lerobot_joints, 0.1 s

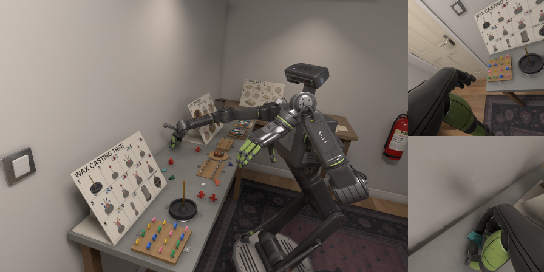R joints 70 39 -78 56 38 -84 121, 626 -445 2, 25 -1 -97, -7 -100 0, 14, tips 17 26 107, 17 67 108, 6 44 75, -10 40 66, -21 39 60. L joints 83 68 -31 105 78 -109 27, 428 390 360, 1 0 -100, -100 -1 -1, 96, tips 15 12 123, 21 -106 124, 4 -106 125, -13 -107 122, -28 -104 102. Torso joints 420. Base. Camera 754 1029 736, -21 -89 -40, -98 20 7
{"right_j1.pos": 70.4, "right_j2.pos": 38.6, "right_j3.pos": -78.2, "right_j4.pos": 55.8, "right_j5.pos": 38.5, "right_j6.pos": -84.3, "right_j7.pos": 121.0, "right_grip.pos": 15, "right_thumb_x.pos": 17.3, "right_thumb_y.pos": 26.4, "right_thumb_z.pos": 106.6, "right_index_x.pos": 17.4, "right_index_y.pos": 67.2, "right_index_z.pos": 107.9, "right_middle_x.pos": 6.4, "right_middle_y.pos": 43.7, "right_middle_z.pos": 74.5, "right_ring_x.pos": -9.6, "right_ring_y.pos": 40.0, "right_ring_z.pos": 66.4, "right_little_x.pos": -21.4, "right_little_y.pos": 39.0, "right_little_z.pos": 59.8, "left_j1.pos": 82.7, "left_j2.pos": 67.8, "left_j3.pos": -30.9, "left_j4.pos": 104.5, "left_j5.pos": 78.0, "left_j6.pos": -109.4, "left_j7.pos": 26.5, "left_grip.pos": 100, "left_thumb_x.pos": 15.0, "left_thumb_y.pos": 12.0, "left_thumb_z.pos": 123.1, "left_index_x.pos": 21.1, "left_index_y.pos": -105.7, "left_index_z.pos": 124.2, "left_middle_x.pos": 4.0, "left_middle_y.pos": -106.2, "left_middle_z.pos": 125.3, "left_ring_x.pos": -12.5, "left_ring_y.pos": -106.9, "left_ring_z.pos": 121.5, "left_little_x.pos": -28.1, "left_little_y.pos": -104.4, "left_little_z.pos": 102.2, "t1.pos": 419.8, "forward.pos": 0.0, "left.pos": 0.0, "turn_left.pos": 0.0}

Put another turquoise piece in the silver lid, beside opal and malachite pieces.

{"right_j1.pos": 69.7, "right_j2.pos": 38.2, "right_j3.pos": -78.2, "right_j4.pos": 55.1, "right_j5.pos": 38.2, "right_j6.pos": -83.6, "right_j7.pos": 121.2, "right_grip.pos": 15, "right_thumb_x.pos": 17.0, "right_thumb_y.pos": 26.5, "right_thumb_z.pos": 106.4, "right_index_x.pos": 17.0, "right_index_y.pos": 67.5, "right_index_z.pos": 107.3, "right_middle_x.pos": 6.3, "right_middle_y.pos": 43.7, "right_middle_z.pos": 74.6, "right_ring_x.pos": -9.6, "right_ring_y.pos": 40.0, "right_ring_z.pos": 66.5, "right_little_x.pos": -21.0, "right_little_y.pos": 39.4, "right_little_z.pos": 59.0, "left_j1.pos": 82.7, "left_j2.pos": 67.8, "left_j3.pos": -30.9, "left_j4.pos": 104.5, "left_j5.pos": 78.0, "left_j6.pos": -109.4, "left_j7.pos": 26.5, "left_grip.pos": 100, "left_thumb_x.pos": 15.0, "left_thumb_y.pos": 12.0, "left_thumb_z.pos": 123.1, "left_index_x.pos": 21.1, "left_index_y.pos": -105.6, "left_index_z.pos": 124.2, "left_middle_x.pos": 4.0, "left_middle_y.pos": -106.2, "left_middle_z.pos": 125.3, "left_ring_x.pos": -12.6, "left_ring_y.pos": -106.9, "left_ring_z.pos": 121.5, "left_little_x.pos": -28.2, "left_little_y.pos": -104.4, "left_little_z.pos": 102.2, "t1.pos": 419.8, "forward.pos": -0.1, "left.pos": -0.2, "turn_left.pos": 0.0}
